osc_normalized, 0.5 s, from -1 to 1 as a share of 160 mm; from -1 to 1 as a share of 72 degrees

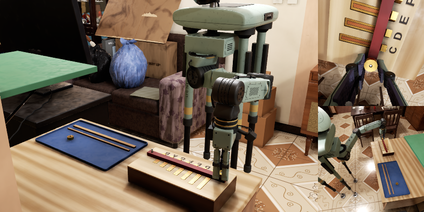R 740 353 96, 0 0 -100, -97 -25 0, 25. Base. Camera 1513 684 612, -76 -55 -35, -58 81 0

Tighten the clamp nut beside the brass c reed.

[0.000, 0.002, -0.001, 0.001, -0.002, -0.001, 0.34, 0.000, 0.000, 0.000]
